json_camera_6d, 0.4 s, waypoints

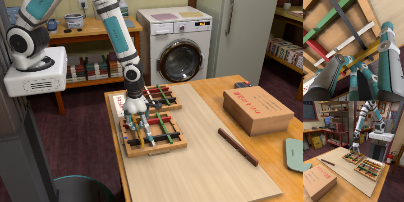R -61 107 1051, 2 87 49, -97 15 -22, 6, tips 0 -11 146, 100 -33 140, 6 9 147, -6 9 146, -96 -31 143. Base. Camera 710, -1 -86 -51
{"arm": {"position": [-0.061, 0.107, 1.051], "rotation": [0.260, 0.473, -0.842, -0.965, 0.147, -0.215], "gripper": 0.006, "thumb": [0.000, -0.011, 0.146], "index": [0.100, -0.033, 0.140], "middle": [0.006, 0.009, 0.147], "ring": [-0.006, 0.009, 0.146], "little": [-0.096, -0.031, 0.143]}, "base": [0.000, 0.000, 0.000]}

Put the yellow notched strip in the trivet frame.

{"arm": {"position": [-0.061, 0.108, 1.053], "rotation": [0.239, 0.475, -0.847, -0.971, 0.139, -0.196], "gripper": 0.013, "thumb": [0.000, 0.017, 0.126], "index": [0.101, -0.033, 0.140], "middle": [-0.005, -0.014, 0.129], "ring": [0.005, -0.011, 0.129], "little": [-0.095, -0.031, 0.143]}, "base": [0.000, 0.000, 0.000]}
